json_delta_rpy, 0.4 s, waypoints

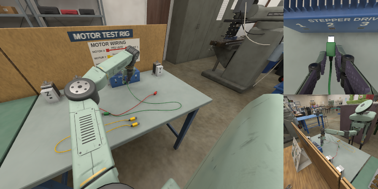R 821 -353 951, 37 8 -93, -17 -97 -15, 17. Base. Camera 224 -53 1341, 62 -48 -62, -61 -79 0

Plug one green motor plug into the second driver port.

{"arm": {"position": {"x": 14.9, "y": -2.1, "z": -9.2}, "rotation": {"roll": 0.7, "pitch": 0.1, "yaw": 0.0}, "grip": 0.00}, "base": {"forward": -0.1, "left": 0.0, "turn_left": 0.0}}
